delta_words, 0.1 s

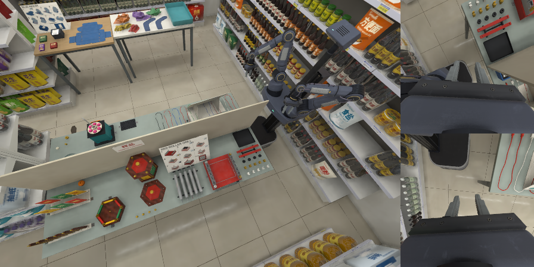R 576 1145 1278, 10 98 -18, -86 0 -50, 37. L 782 1015 711, -6 93 -37, -99 0 16, 37. Base. Camera 1399, 4 90 44, 100 -5 0

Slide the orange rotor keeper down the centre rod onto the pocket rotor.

R right 0 L right 0 B501563499
